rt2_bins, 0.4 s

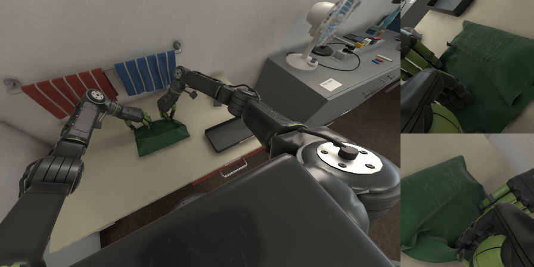R 554 -82 807, 3 5 -100, -24 97 5, 0, tips 16 41 124, 23 53 126, 4 50 125, -13 47 122, -28 49 110. L 558 68 796, 0 -2 -100, 30 95 -2, 43, tips 15 -17 125, 21 -76 126, 4 -76 125, -12 -77 122, -28 -79 109. Base. Head -26 57. Camera 86 -31 1348, 48 -23 -84, -44 -90 0

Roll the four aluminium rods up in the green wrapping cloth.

0 128 128 128 128 128 128 255 128 128 128 128 128 128 128 128 128 128 128 128 128 128 128 128 126 128 128 128 128 208 129 118 128 128 139 128 128 139 128 128 139 128 128 139 128 128 128 128 128 128
